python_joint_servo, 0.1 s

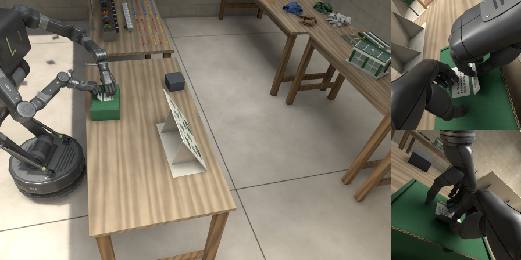R joints 38 24 -74 107 -18 -69 76, 480 -1 104, 46 11 -88, 87 12 47, 0, tips 14 41 124, 16 53 125, 6 45 63, -10 43 56, -22 42 51. L joints 57 26 -68 83 65 -56 -8, 519 40 98, -1 2 -100, -55 84 2, 49, tips 15 -14 125, 21 -78 125, 4 -78 125, -12 -80 122, -27 -82 109. Torso joints 374. Base. Camera 1044 -1487 1324, 2 72 -70, 99 5 9
right.servo_j([0.665, 0.411, -1.289, 1.863, -0.320, -1.199, 1.331])
right.gripper.move(0.000)
right.move_thumb(0.014, 0.041, 0.124)
right.move_index(0.016, 0.053, 0.125)
right.move_middle(0.006, 0.045, 0.063)
right.move_ring(-0.010, 0.043, 0.056)
right.move_little(-0.022, 0.042, 0.051)
left.servo_j([0.998, 0.460, -1.186, 1.443, 1.130, -0.982, -0.141])
left.gripper.move(0.049)
left.move_thumb(0.015, -0.014, 0.125)
left.move_index(0.021, -0.078, 0.125)
left.move_middle(0.004, -0.078, 0.125)
left.move_ring(-0.012, -0.080, 0.122)
left.move_little(-0.027, -0.082, 0.109)
torso.move(0.374)
base.move(0.000, 0.000, 0.000)

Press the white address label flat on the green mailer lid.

right.servo_j([0.665, 0.410, -1.289, 1.863, -0.319, -1.200, 1.331])
right.move_thumb(0.014, 0.040, 0.124)
right.move_index(0.016, 0.054, 0.125)
right.move_middle(0.006, 0.044, 0.063)
right.move_little(-0.021, 0.041, 0.051)
left.servo_j([0.996, 0.459, -1.189, 1.436, 1.132, -0.986, -0.144])
left.gripper.move(0.051)
left.move_index(0.021, -0.080, 0.125)
left.move_middle(0.004, -0.081, 0.126)
